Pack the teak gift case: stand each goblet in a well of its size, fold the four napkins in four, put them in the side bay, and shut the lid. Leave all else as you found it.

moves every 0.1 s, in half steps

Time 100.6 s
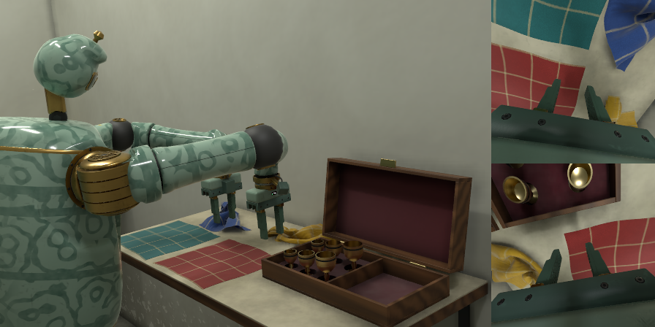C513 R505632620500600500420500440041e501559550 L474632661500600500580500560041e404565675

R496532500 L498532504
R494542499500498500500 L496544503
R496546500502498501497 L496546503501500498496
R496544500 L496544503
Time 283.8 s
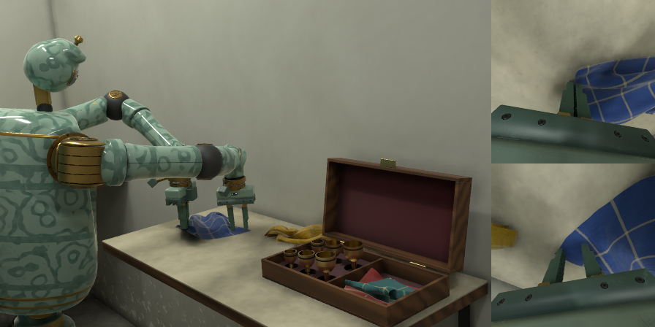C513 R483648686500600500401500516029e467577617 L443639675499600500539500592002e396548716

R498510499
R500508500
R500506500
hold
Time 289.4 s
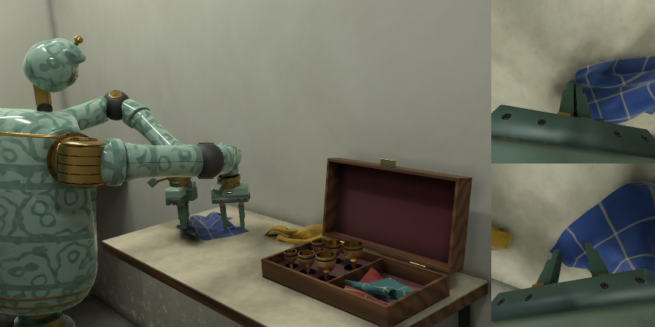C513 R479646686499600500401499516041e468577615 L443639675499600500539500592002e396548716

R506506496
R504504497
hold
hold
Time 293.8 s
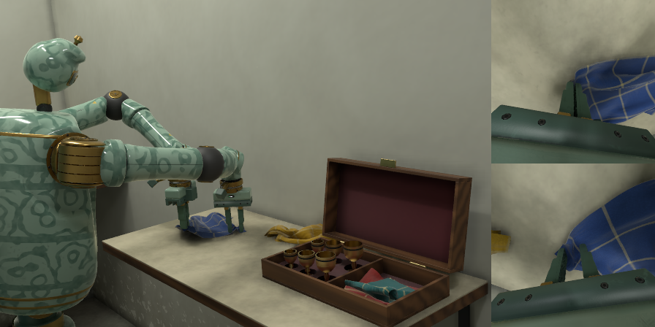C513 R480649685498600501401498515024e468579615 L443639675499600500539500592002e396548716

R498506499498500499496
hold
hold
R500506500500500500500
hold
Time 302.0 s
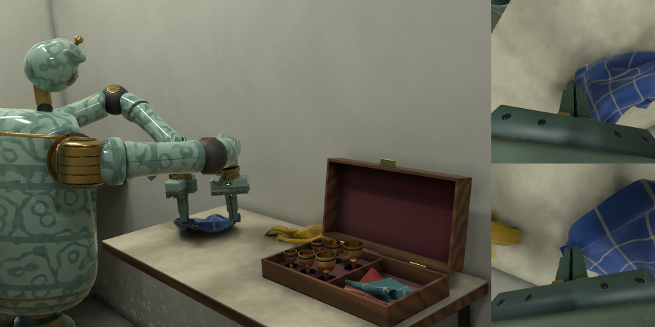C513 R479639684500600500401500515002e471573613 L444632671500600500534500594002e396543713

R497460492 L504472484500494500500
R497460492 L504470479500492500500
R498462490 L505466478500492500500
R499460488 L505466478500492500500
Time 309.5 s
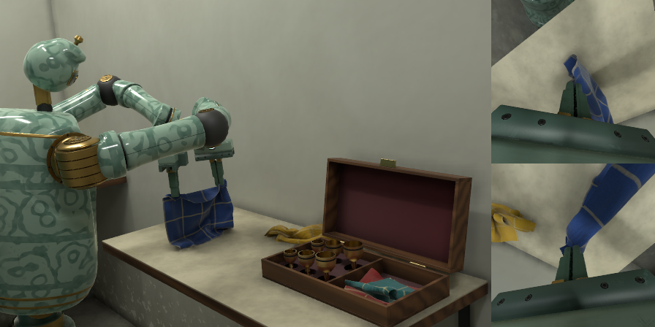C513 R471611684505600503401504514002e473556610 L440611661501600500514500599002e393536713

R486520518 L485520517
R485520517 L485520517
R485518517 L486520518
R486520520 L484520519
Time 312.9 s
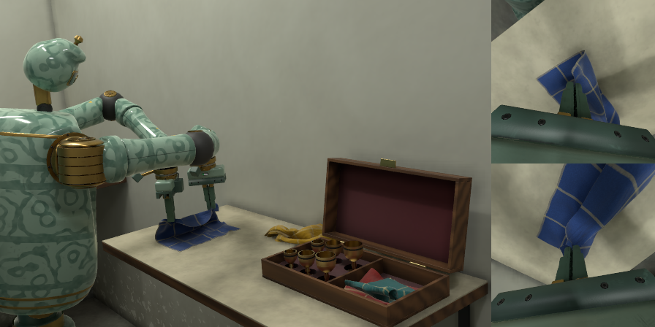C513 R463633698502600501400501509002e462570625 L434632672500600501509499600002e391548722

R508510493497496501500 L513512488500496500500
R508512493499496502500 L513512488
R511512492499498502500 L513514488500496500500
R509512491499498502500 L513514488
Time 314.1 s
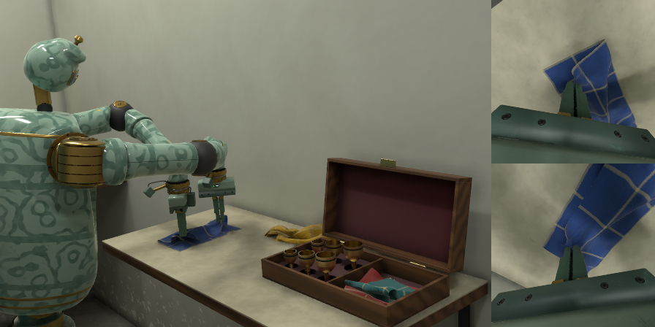C513 R469642693499600500400499503002e464576622 L443642666500600500502500600002e398556714

R505514494 L509514491
R505512496 L506512492
R504508497 L505510496
R502504496
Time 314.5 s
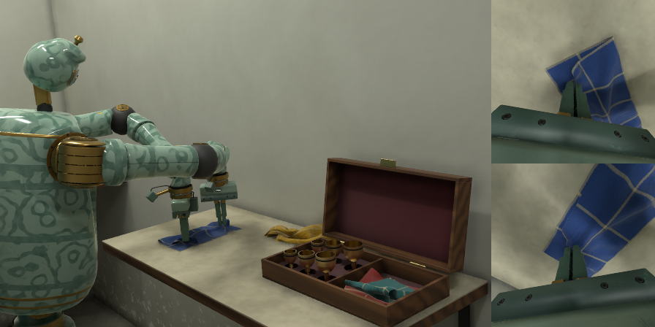C513 R470645692499600500400499502002e464578621 L444645664500600500502500600002e400559712

L501502498
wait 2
L498498499
hold
R498500499
L496500498
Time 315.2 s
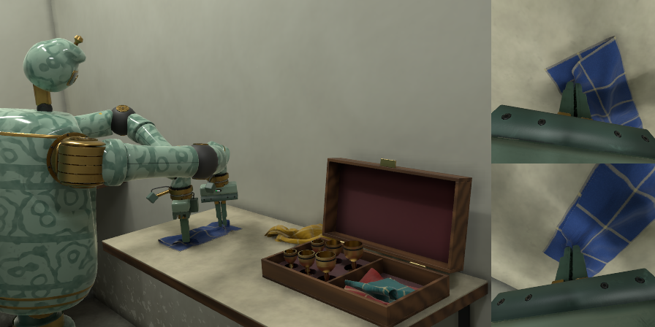C513 R470645692499600500400499502002e464578621 L444645664500600500502500600002e400559712

R496502498 L495502497
R495504497 L493504496
R494506495501500498500 L493506496
R494506495501500498505 L492506494500500500510
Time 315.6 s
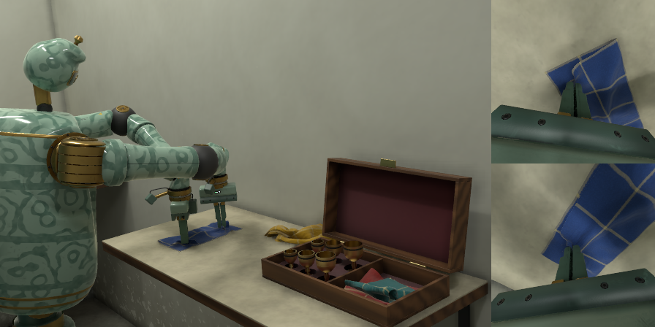C513 R469646691500600500400500502002e465578620 L443646664500600500502500600002e400560712

R497506496 L495504493500500500506
R501504498500500500509 L495502493
R503500499 L497500492500500500506
R503498499500500500507 L497500492500500500513
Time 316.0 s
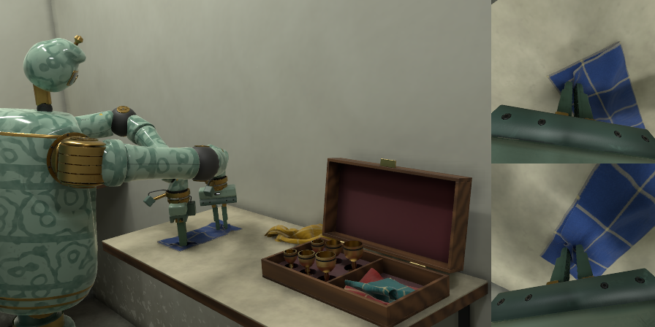C513 R469647691500600500400500502012e465579620 L442647662500600500502500600008e400560711

R505498498 L499498493
R507498499500500500507 L499498493500500500507
R507496499 L500496491
R505492498 L500492491
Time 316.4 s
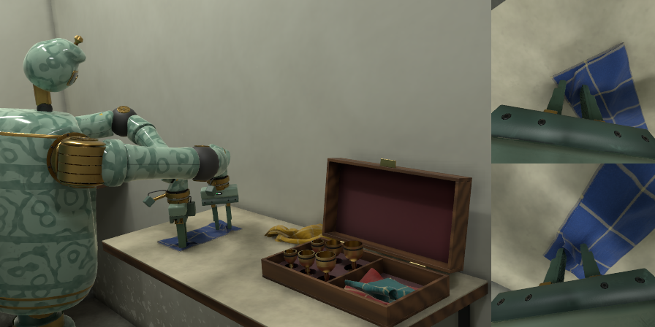C513 R471647691500600500400500502026e465579620 L442647661499600500502500600026e401560710

R505484498 L499484493
R504476500 L498476495
R504472500 L498472495
R503472499 L497472496
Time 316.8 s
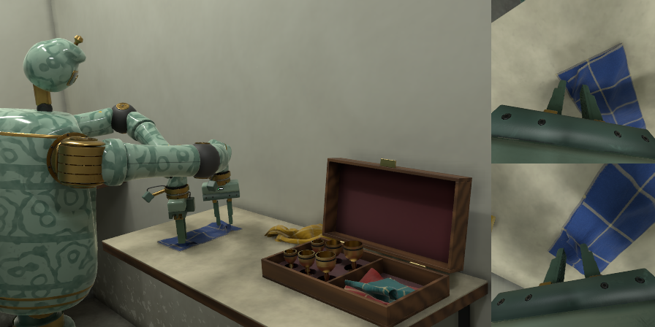C513 R472643691500600500400500502026e466577619 L442643659500600500502500600026e401557710

R502472496500498500500 L498474504500504500500
R502476492500494500503e510480494 L496476512500508500503
R500482487498490499500 L495482522500512500500
R499488484498488499500 L494488533500516500500
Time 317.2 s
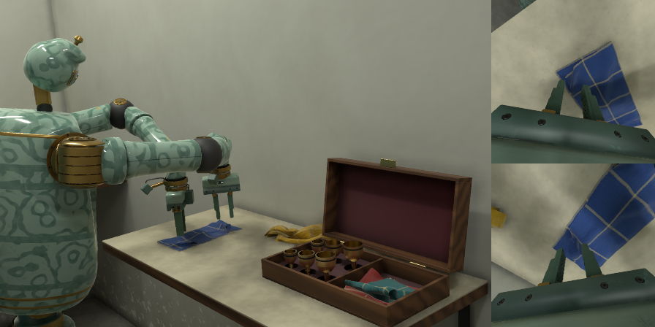C513 R472638689500600500400500498029e468573618 L442638662500600500507500600029e399554713

R497492480500488500500 L495490540500520500500
R499492479500488500504 L492492541500520500505
R499490479500488500500 L493492539500520500500
R498490481500486500500 L493492539500520500500
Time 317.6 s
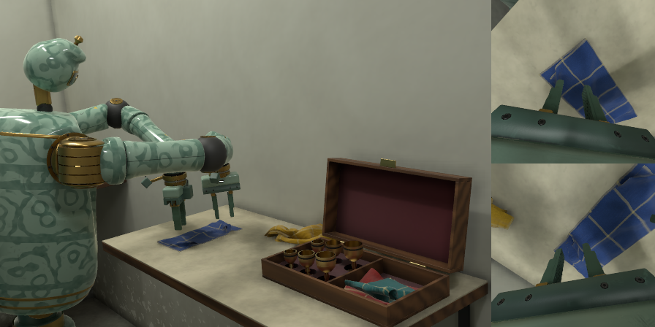C513 R472636685501600500401501489033e471572613 L441636670500600500522500598034e394554719

R498490481499486502500 L493490539500520500500
R498490481499488502505 L493490539500518500504
R498492481500488500500 L493492539502518501500
R497492480500486500500 L493492539502520501500
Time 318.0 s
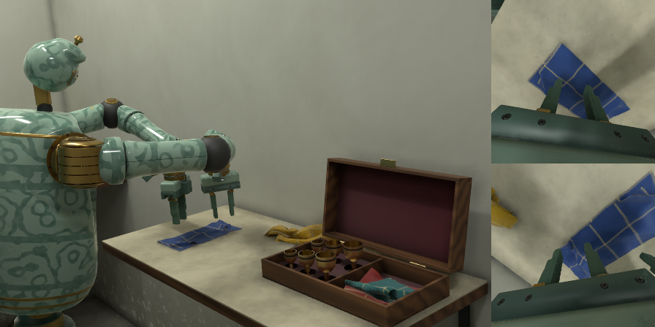C513 R472634681500600500402500479038e473571609 L439634679500600500535500593038e389555725

R498492481498488499500 L495492536500518500500
R499492484498490499500 L495492531500514500500
R498496490500494500500 L495494522500510500500
R499496493500496500500 L498496513500506500503
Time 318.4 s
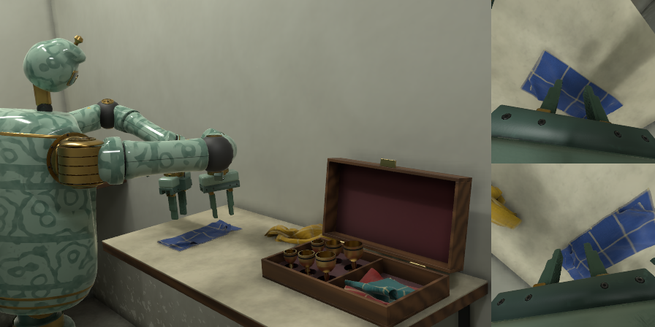C513 R472633678501600500404501472038e475571606 L439633686500600500546500589038e385555729

hold
hold
R498500499
hold
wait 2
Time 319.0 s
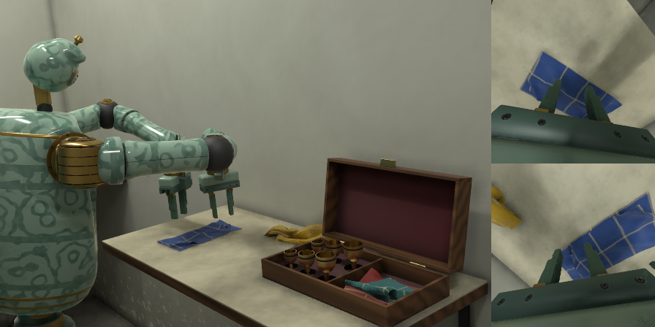C513 R472633678501600500404501471038e475571606 L439633686500600500547500589041e385555729

R496500500502496501500 L502500501501504498500
R492502498504492502503 L504502502499508497500
R487504495504486505500 L509504505496514495500
R479506496506482505500 L514506507495518493500
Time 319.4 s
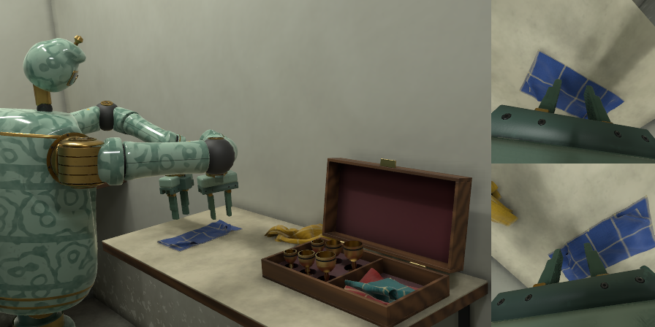C513 R470634677499600502406500465038e475572604 L440634687502600498552501586041e384557730

R475508496508476506500 L519508507493524492500
R471508494511472505500 L520510508493528492500
R470510493512470506500 L522510509494528490500
R471510492512472508500 L520510508492528489500
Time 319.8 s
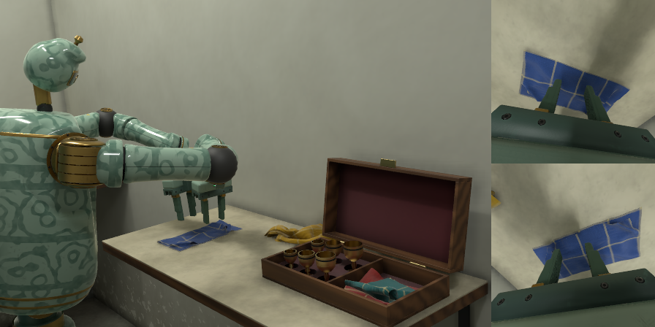C513 R464636676493599510416499446041e477576600 L445636689508599492569501573041e382562732

R476514494508474506500 L517512506493524492500
R479516496506478505500 L512516506495520493500
R486520497 L510520503
R492522498502496501500 L506524501499504497500
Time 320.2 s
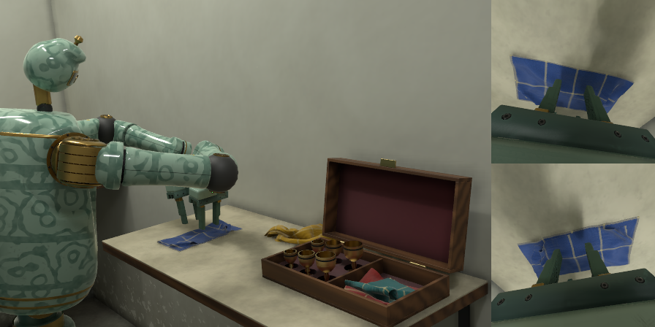C513 R460640675488599513423499436041e477581597 L448640690511599487577500564041e381568733

R496524500 L503524499
R497524501 L501524498
R499522502 L499520497
R498518499 L499518497
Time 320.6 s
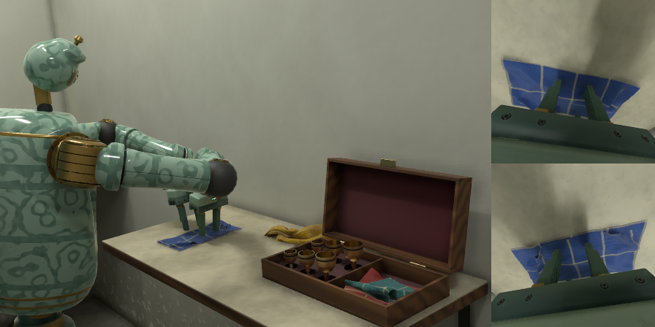C513 R460645676488598513424499435041e476584597 L448645690511599487577500564041e381571732

R498512499 L498512499
R500506500 L500508500
R499502502
hold
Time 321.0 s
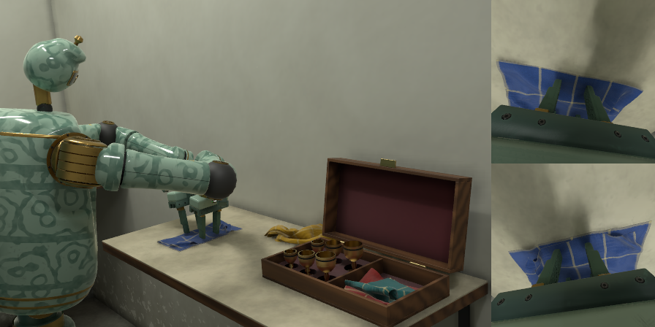C513 R460646676488598513424499435041e475585597 L448647690511599487577500564041e381573732

R498500499
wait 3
R498500499 L498502499
R498506499 L498506499
R497510501 L499510497
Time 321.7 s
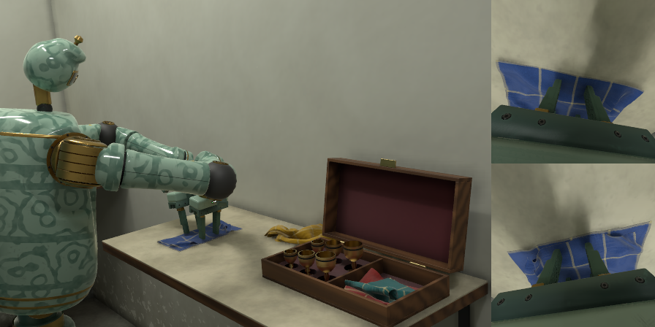C513 R460647676488598513424499435041e475586597 L448647690511599487577500564041e381573732

R499508502 L501508498
R499506502 L501506498
hold
hold
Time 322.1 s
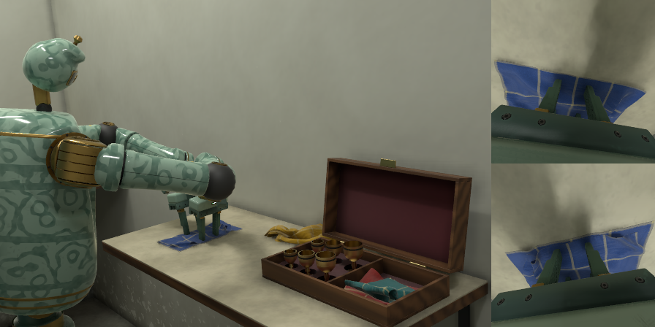C513 R460648676488598513424499435041e475586598 L448648690511599487577500564041e382574731

hold
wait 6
R500506500500500500496 L500506500499500502497
hold
hold
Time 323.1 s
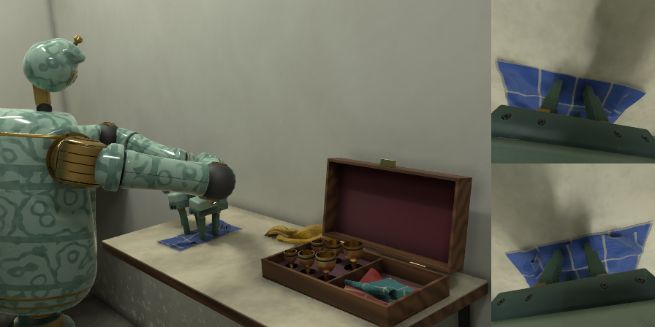C513 R460648676488599512424499435037e475586598 L448648690510599487577501564038e382574731

hold
R501506498502500501496 L498506499500500500495
hold
hold
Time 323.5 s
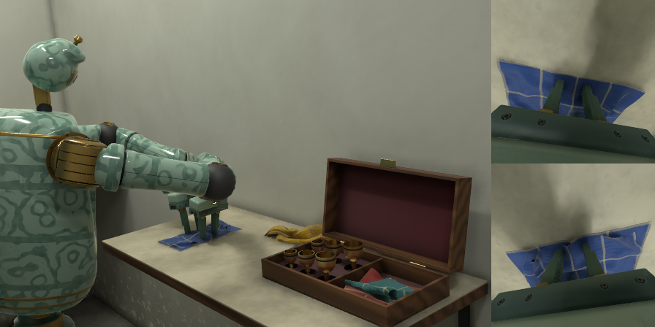C513 R460648676487598513424499435034e475586597 L448648690510599487577501564033e382574731

hold
R500506500498500499496 L498506499500500500496
hold
hold
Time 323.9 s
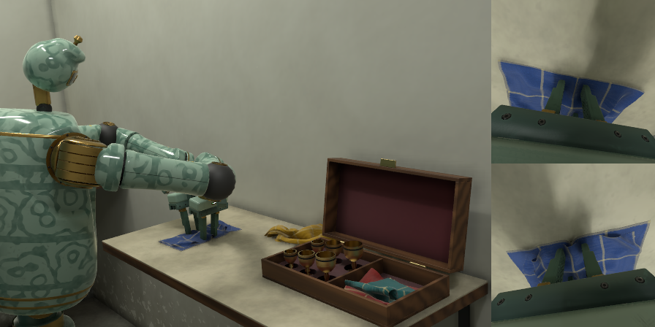C513 R460648676488598512424499435030e475586598 L448648690510599487577500564030e382574731

R501506498
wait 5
R501506498500500500496 L500506500498500499496
hold
hold
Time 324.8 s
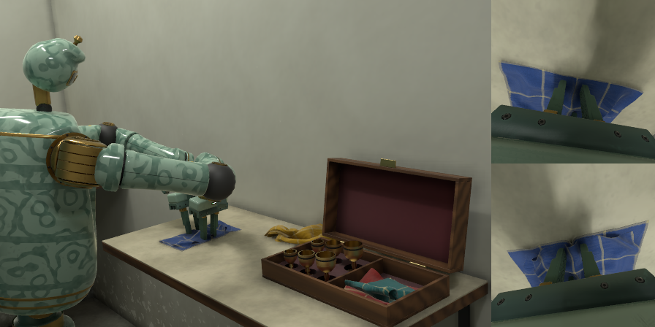C513 R459648676488598513424499435026e475586598 L448648690511598486577501564026e382574732

hold
R501506498500500500495 L498506499499500502496
hold
hold
hold
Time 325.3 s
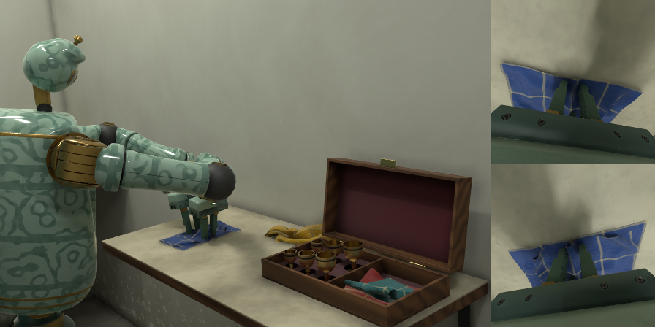C513 R459648676488598513424499435021e475586598 L448648690510598486577501564022e382574731

R503506499500500500496 L498504499500500500495
hold
L500506500
hold
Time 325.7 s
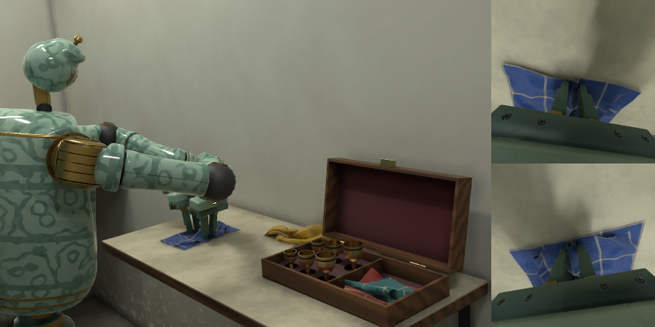C513 R460648676487598513424499435017e475586598 L448648690511598486577501564017e382574732

R501506498500500500496 L498506499500502500496
hold
hold
hold
R501506498498500499493 L499506502499500502493
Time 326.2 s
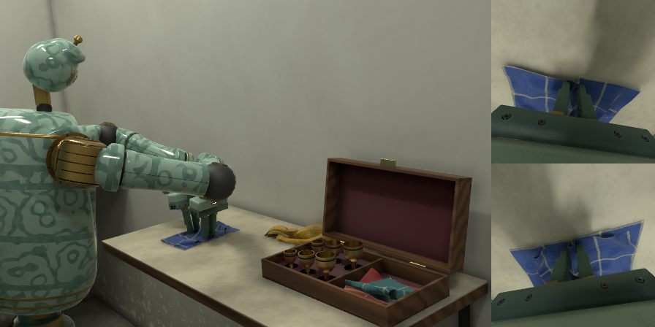C513 R460648676487598513424499435014e475586597 L448648690511598486577500563014e382574732

R501506498498500499493 L497506501499500502493
R500506500500500500495
R501506498500500500495
R501506498 L500506500
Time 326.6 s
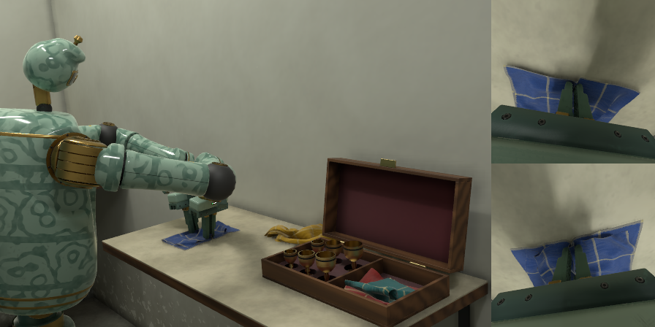C513 R460648676488598513424499435009e475586598 L448648690510598486577501563005e382574732

hold
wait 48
R501504498 L497502501
R501500498 L497498501
R501490498 L500490500
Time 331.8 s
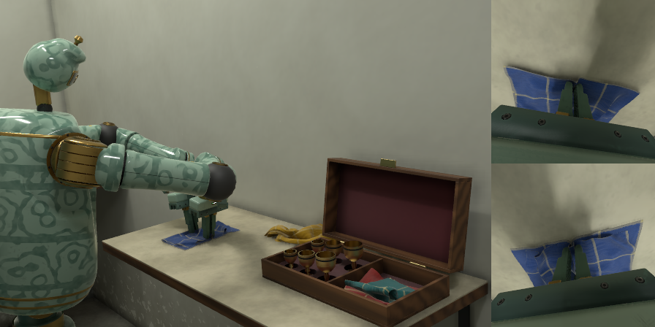C513 R460648676488598513424499435009e475586598 L448648690510598486577501563005e382574732

R500480500 L500480500
R500472500 L498472499
R498468499 L498468499500500500495
R498468499 L501468498
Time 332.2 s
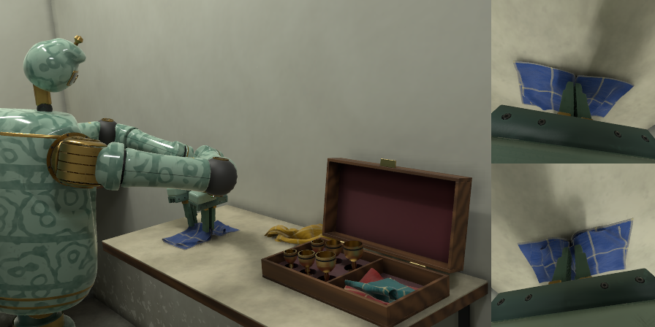C513 R460642676488598513424499435009e476583597 L448642690510598486577501563002e381571732

R500468500 L501468498
R500468500 L498466499
R498468499 L498468499
R500468500 L500468500
